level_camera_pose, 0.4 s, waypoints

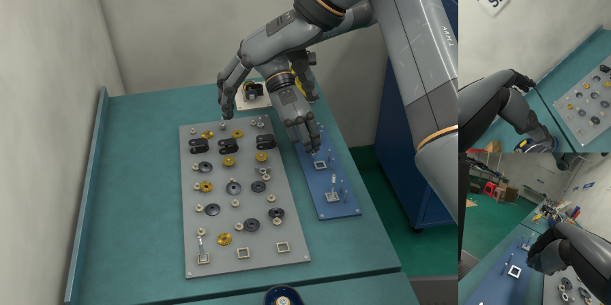R 123 683 779, 27 92 -27, 9 -31 -95, 0, tips 17 40 123, 24 55 124, 6 53 124, -13 42 58. L 26 385 550, 0 100 0, 100 0 -1, 96, tips 17 13 122, 29 -106 123, 6 -107 125, -18 -107 121. Camera 753, -6 66 75, 100 8 0
R531671445527592473509469405000t500500500i500500500m500500500r500500500 L507596388500600500600500499096t500500500i500500500m500500500r500500500

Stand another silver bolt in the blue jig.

R535677446t501505499i500497500m500498500
